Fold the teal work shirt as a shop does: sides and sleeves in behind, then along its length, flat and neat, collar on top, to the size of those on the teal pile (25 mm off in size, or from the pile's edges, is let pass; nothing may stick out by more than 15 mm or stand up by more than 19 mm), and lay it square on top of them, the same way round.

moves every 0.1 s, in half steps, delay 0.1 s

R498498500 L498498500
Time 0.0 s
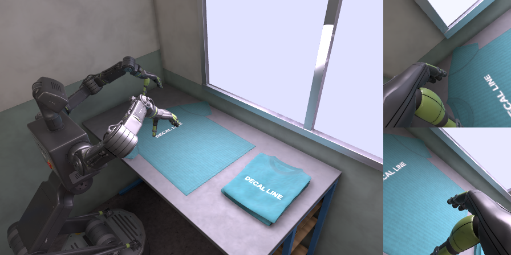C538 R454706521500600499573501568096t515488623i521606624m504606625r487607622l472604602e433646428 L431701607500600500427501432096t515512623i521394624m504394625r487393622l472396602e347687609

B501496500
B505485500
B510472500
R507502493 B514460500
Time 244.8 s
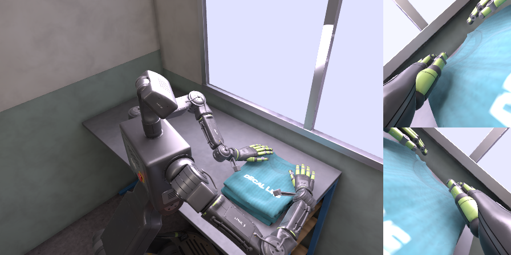C538 R601756463513591540528458586029t555604574i527643597m504653602r482645598l460622585e545712364 L562756502540591513414543471029t555396574i527357597m505348602r482355597l460377585e491689551

R483490468502478500500 L464490486500520498500
R482492466502478500500t499500500 L464494484500522498500e484486520
R482498466500478500500 L464498484500522498500
R483504468500478500500 L466504483500522498500
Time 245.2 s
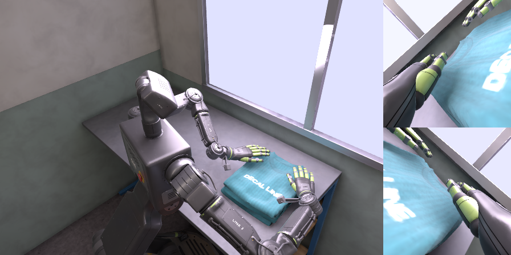C538 R598754457507590543515456589030t556604574i527643597m504653602r482645598l460622585e542713361 L555754498543590508412544484029t555396574i527357597m505347602r482355597l460377585e488687555

R483508470502480500500e495500494 L466512485500520500500
R483512474502482500500t501500500 L471514487500518500500
R488516481500488500500 L479516492500512498500
R493520491500494500500 L488520497500508498500
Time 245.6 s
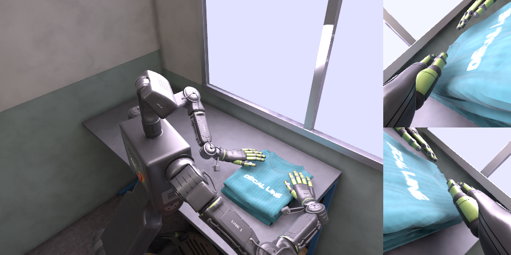C538 R595756450501589545502455589030t555604574i527643597m504653602r482645598l460622585e541713359 L549756495545589502411545496029t555396574i527357597m505347602r482355597l460377585e484687559

R496524498 L494524501
R498526500 L498528500
R498526500 L498526500e492532497
R498522500 L498524500e488534499
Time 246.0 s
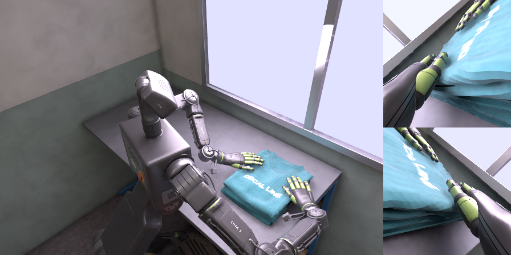C538 R594762448499589545498455589030t556604574i527643597m504653602r482645598l460622585e540716361 L547762494546589500411546501029t555396574i527357597m505347602r482355597l460377585e483692559

R498516500 L498518502
R498512500 L498512502
Rt499500500
L498506500
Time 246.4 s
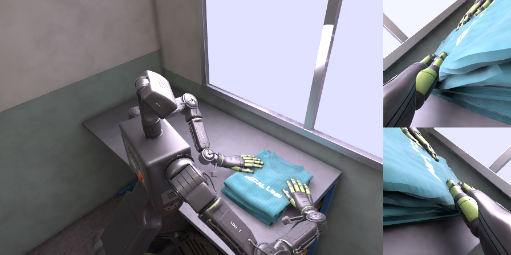C538 R594766448499589545498455589030t556604574i527643597m504653602r482645598l460622585e540718362 L547765494546589500411546501030t555396574i527356596m505346602r482355597l460377585e481697559

Li500500501
hold
Rt500500501r500499500 Lt501500501
hold
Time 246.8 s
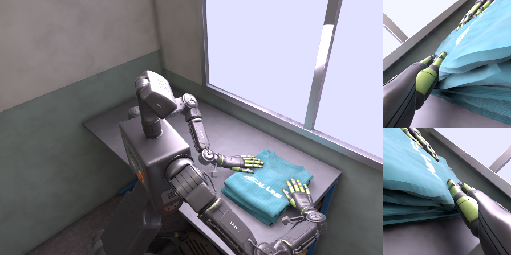C538 R594766448499589546498454589030t555604574i527643597m504653602r482645597l460622585e540718362 L547765494547588499412547501030t555396574i527356596m505346602r482355597l460377585e481697559

Rt500500501 Li500501501l499500501
Ri500500499 Lt501501501
L496504502t500501501m499501501
Rt499500500 L496504502500500504500
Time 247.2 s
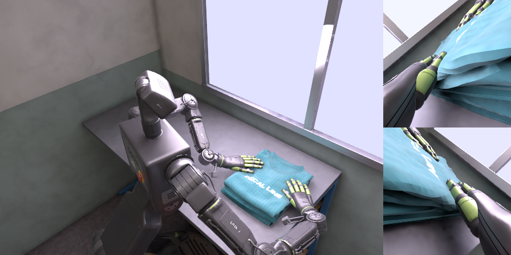C538 R594766448499589546498454589030t556604575i527643597m504653602r482645597l460622585e540718362 L547766494547588500412547501029t556396574i527356597m505346602r482355597l460376585e481697558

Rt501499500i500500501 Ll500501501
Rt501500500i500500501 Lt501501501i499501501
Li499502501r500501501
Lm500501501
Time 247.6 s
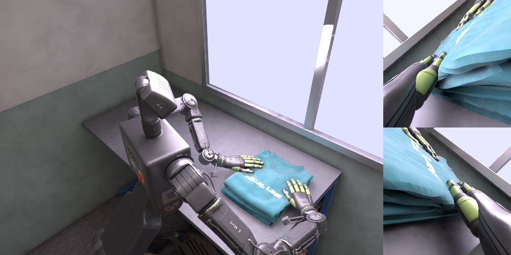C538 R594766448499589546498454589030t556604574i527644596m504653602r482645597l460622585e540718362 L547765494546589499411546501030t555396574i527356597m504346602r482355597l460377585e481697559

Rr500500501
hold
Li500501501l501500500
Rt500500501i500499501m500500501
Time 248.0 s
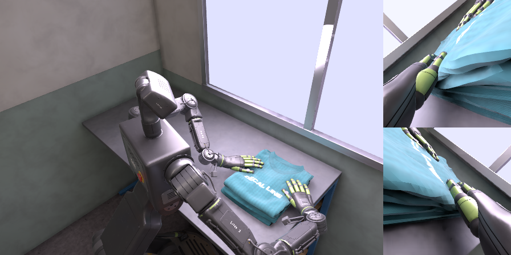C538 R594766448499589546498454589030t556604574i527644596m504653602r482645597l460622585e540718362 L547765494546589499411546501029t556396574i526357596m504347602r482355597l460377585e481697559

hold
Rt500499501r500499501 Ll500501500
Rt499500500m500501499 Li500501502
Rm500501498
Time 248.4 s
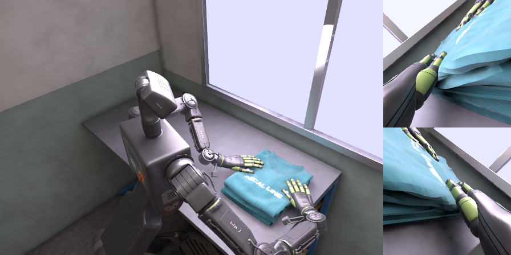C538 R594766448499589546498454589031t557603575i527643597m504654602r482645597l460622585e540718362 L547765494546589499411546501029t556396574i526357596m504347602r483355597l461377585e481697559

Rm500501498
Lt499501501i500501501l499501501
Rr501499501
Rt501499500 Lt499500501
